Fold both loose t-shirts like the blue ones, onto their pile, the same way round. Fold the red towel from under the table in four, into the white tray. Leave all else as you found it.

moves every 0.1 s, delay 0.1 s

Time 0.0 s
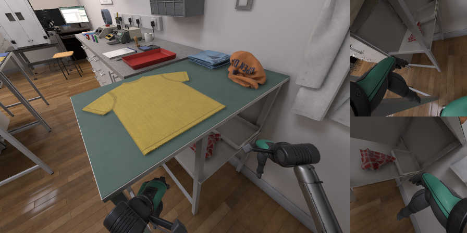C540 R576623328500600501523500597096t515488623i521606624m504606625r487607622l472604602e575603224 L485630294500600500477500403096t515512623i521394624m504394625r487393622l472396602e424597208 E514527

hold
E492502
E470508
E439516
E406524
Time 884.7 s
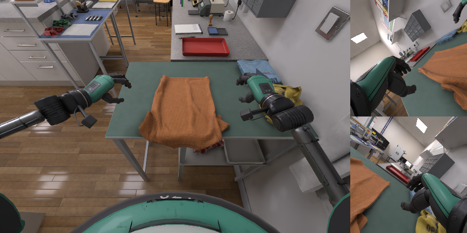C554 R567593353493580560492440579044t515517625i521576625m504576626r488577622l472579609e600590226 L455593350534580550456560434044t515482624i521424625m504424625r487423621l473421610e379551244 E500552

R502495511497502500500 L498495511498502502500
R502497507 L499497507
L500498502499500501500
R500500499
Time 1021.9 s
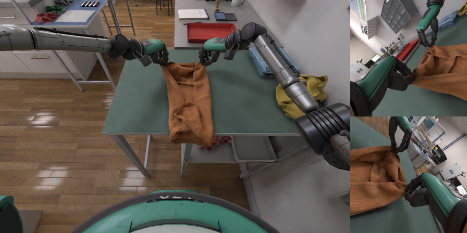C556 R538596390492597521421481558000t516544622i521558625m505560624r488554622l472556609e587567290 L490593389528591530439541432000t515457622i521446625m504447623r487450622l472448609e416523299 E500552

R500510506494498499500 L499506510497500503500
R500509506495499499500 L499506509496500504500
R500510505496499500500 L500507509496500504500e514505506
R501511505496500500500 L502508509496501505500e514511506
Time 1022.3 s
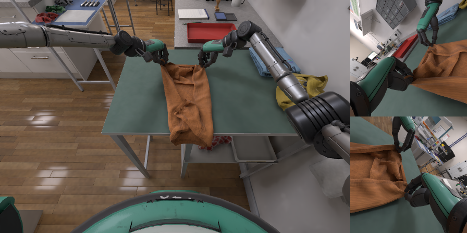C556 R538600393493599512420487558000t516544622i521558625m505560624r488554622l472556609e582563294 L490596393523594525437534430000t515457622i521446625m504447623r487450622l472448609e422524301 E500552

R501510505496500500500 L502510508495502505500e515514506
R500510504496500500500 L501509508496502504500e516510505
R500506503 L501506505497501503500e511506502
Le504502500
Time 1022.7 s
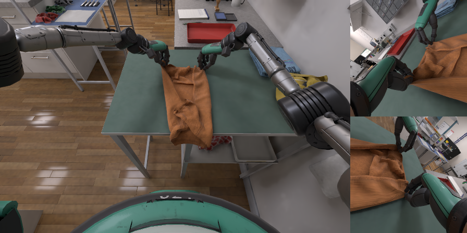C556 R538605395492600506419490559000t516544622i521558625m505560624r488554622l472556609e576560298 L490600397517597518433525430000t515457622i521446625m504447623r487450622l472448609e428529304 E500552

hold
R500500499
hold
hold
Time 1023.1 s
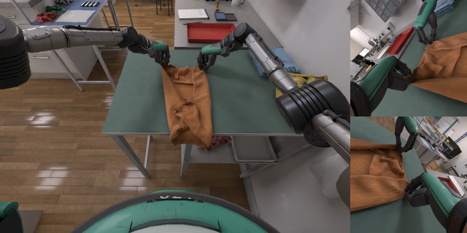C556 R538605395492600506420491559000t516544622i521558625m505560624r488554622l472556609e576559298 L490600397516597517433523430000t515457622i521446625m504447623r487450622l472448609e430530304 E500552

hold
hold
L503498499500501500500
L507497500499502501500
L510497500499502501500
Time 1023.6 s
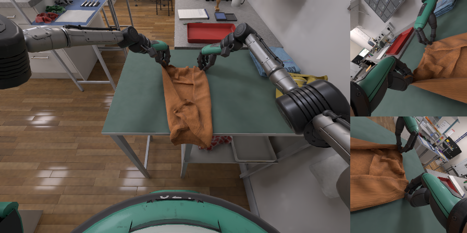C556 R538605395492600506420491559000t516544622i521558625m505560624r488554622l472556609e576559298 L491600397516597517432523430000t515457622i521446625m504447623r487450622l472448609e430530304 E500552

L510497500499501501500
L509496500499501501500
L509496500499502501500e506504501
L510498500500503501500
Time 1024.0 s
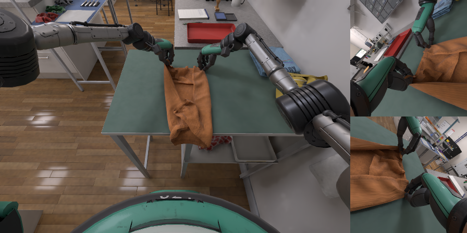C556 R538605395492600506420491559000t516544622i521558625m505560624r488554622l472556609e576559298 L495599397515598515430521432000t515457622i521446625m504447623r487450622l472448609e433529305 E500552

L512501499500503500500
L513501500500503500500
L512502500500503500500t503477489
L513501500500503500500
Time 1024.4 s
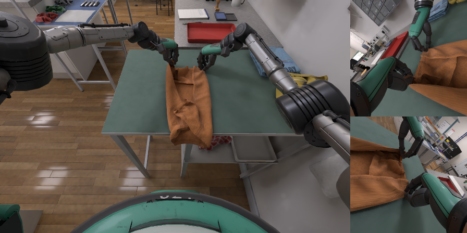C556 R538605395492600506420491559000t516544622i521558625m505560624r488554622l472556609e576559298 L501599397515598514427520435000t515457622i521445625m504447623r487450622l472448609e437532306 E500552

L512501500500503500500r500501500
L512502500500503500500i498517493m500505498l500501500
L511505500500503499500t503477488e510513500
L511506500500503499500i500518493m500506498e511514499
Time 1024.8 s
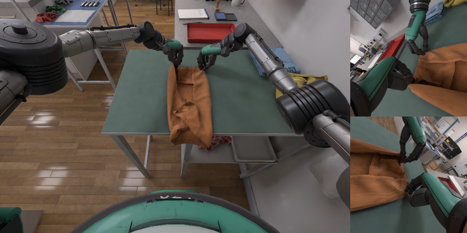C556 R538605395492600506420491559000t516544622i521558625m505560624r488554622l472556609e576559298 L506600397516598513424520438000t513456622i517445625m504447624r487450622l472448609e442535306 E500552

L509506500500503500500
L510505500501503500500t506476488r500501500
L510506499501502500500i501519492l500501500
L506503499500502500500m501506497
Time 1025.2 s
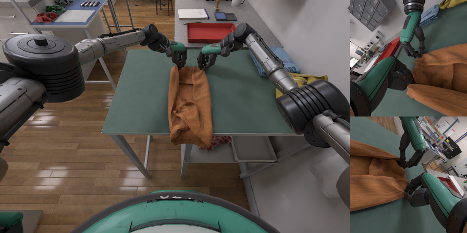C556 R538605395492600506420491559000t516544622i521558625m505560624r488554622l472556609e576559298 L510603397517598512421521442000t514456622i519446626m503447624r487451622l472449609e447540306 E500552

Lt504476488
L500500501500500500500i496516493m501507497r500501500
Ll500501500
hold
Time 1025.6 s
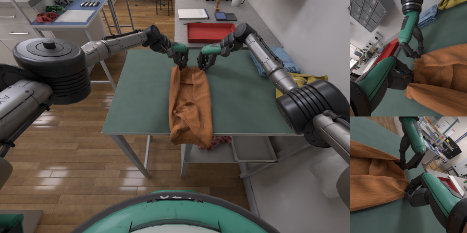C556 R538605395492600506420491559000t516544622i521558625m505560624r488554622l472556609e576559298 L511603397517598512421521443000t513454621i520448625m504447624r487452622l472450609e450541306 E500552

hold
Li502518492
L501499500t506479490i502517493m501507497l500499500
L503498501t504491496i502509496m501501498r500494500l499495500
L505497503t503503501i501500499m501498500r500493500l500494500
L508495505t502516503i501489500m501490500r499482502l499486500
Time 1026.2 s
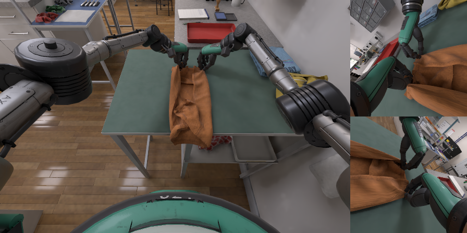C556 R538605395492600506420491559000t516544622i521558625m505560624r488554622l472556609e576559298 L512603398517598512421521443000t513454622i520447625m504445625r487450622l472448609e453542305 E500552

L507491505t502512503i501494500m500496500r500493500l501494500
L503486501t502515502i501490500m500493501r501493499l501492500
L499482499t500512500i500489500m500491500r501493498l500492500
L497480499t500513500i500486500m500487500r501489499l500486500
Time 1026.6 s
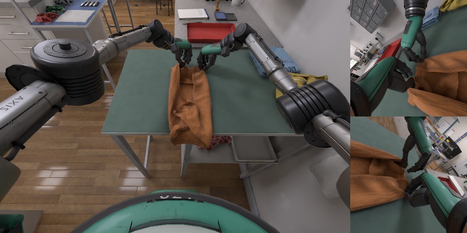C556 R538605395492600506420491559000t516544622i521558625m505560624r488554622l472556609e575559298 L514599399517598512421521443014t515468625i521439625m504439625r487439622l472439609e456541305 E500552

L495484498499500501500t500499500i500499500m500499500r500498500l500497500
L490492495498501503500t500501500i500499500m500498500r500496500l501495500
L484500493497501505500t500506500i500495500m500494500r500492500l501492500
L482503493496501505500t500510500i500491500m500490500r500489500l500490500
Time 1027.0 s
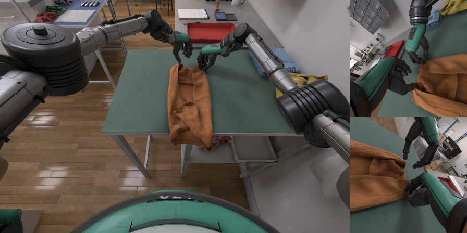C556 R538605395492600506420491559000t516544622i521558625m505560624r488554622l472556609e576559298 L512593398515598511420518443029t515475625i521431625m504432625r488432621l472430610e450536306 E500552

L481503493496502505500i500493500
L481502493497502505500
L485502494497501504500
L492501496498501502500
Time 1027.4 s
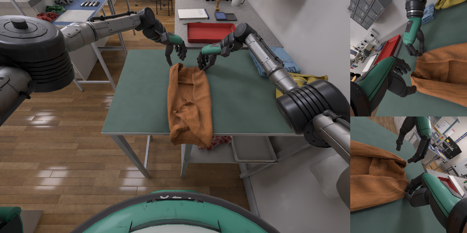C556 R538605395492600506420491559000t516544622i521558625m505560624r488554622l472556609e576559298 L503594395507600505418509444048t515485625i521422625m504422625r488421621l472420610e444533306 E500552

L498500499
hold
hold
hold
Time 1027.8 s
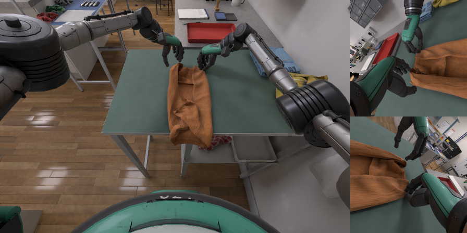C556 R538605395492600506420491559000t516544622i521558625m505560624r488554622l472556609e576559298 L501595394506600504417507444048t515485625i521422625m504422625r488421621l472420610e443533306 E500552

L499504498500502500500t500501500i500499500m500499500l500499500
L498508497501504499500t500504500i500496500m500496500r500496500l500495500
L497509498501504499500
L498509498501504499500
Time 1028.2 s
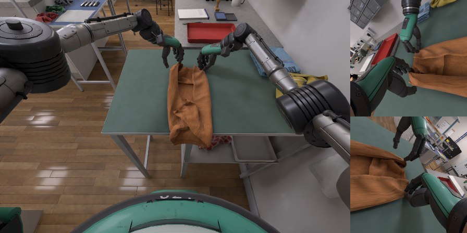C556 R538605395492600506420491559000t516544622i521558625m505560624r488554622l472556609e576559298 L501597393506600504416507447051t515486625i521421625m504420625r488420621l472418610e443535306 E500552

L499510498
L499511499500501500500
L500511500
L501512500
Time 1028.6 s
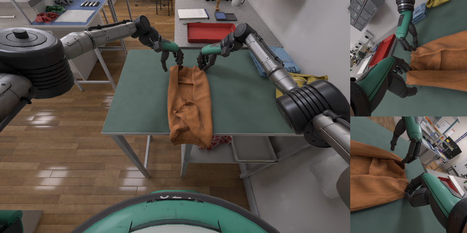C556 R538605395492600506420491559000t516544622i521558625m505560624r488554622l472556609e576559298 L500602393507600504414508450056t515489625i521418625m504418625r488417621l472415610e444539306 E500552

L500511500
L500510500
L500506500
hold
